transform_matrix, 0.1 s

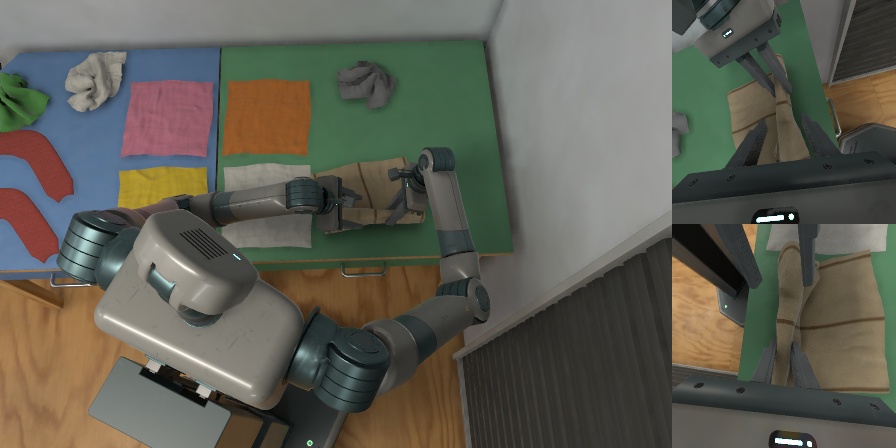R 547 -162 864, -31 23 -92, 89 42 -19, 25. L 496 -81 926, 37 -38 -85, -88 -42 -20, 64. Base. Camera -28 -256 2357, 31 14 -94, 42 -91 1
right matrix: -0.346 0.887 -0.305 0.547 0.877 0.422 0.232 -0.162 0.334 -0.188 -0.924 0.864; gripper: 0.025
left matrix: 0.285 -0.884 0.370 0.496 -0.824 -0.423 -0.376 -0.081 0.490 -0.198 -0.849 0.926; gripper: 0.064
base: 0.000 0.000 0.000

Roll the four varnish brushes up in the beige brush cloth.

right matrix: -0.322 0.870 -0.373 0.546 0.888 0.414 0.201 -0.161 0.329 -0.266 -0.906 0.865; gripper: 0.021
left matrix: 0.211 -0.842 0.497 0.489 -0.857 -0.404 -0.320 -0.084 0.471 -0.358 -0.806 0.926
